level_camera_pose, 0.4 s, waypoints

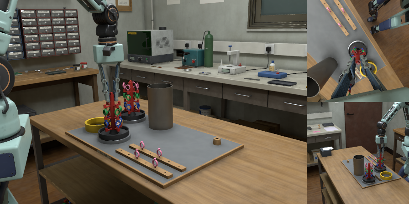R -159 253 1055, 0 100 0, -93 0 -36, 17. Base. Camera 429, -1 26 97, 100 3 0
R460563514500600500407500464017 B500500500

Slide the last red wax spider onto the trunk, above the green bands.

R460563514500600500407500464034
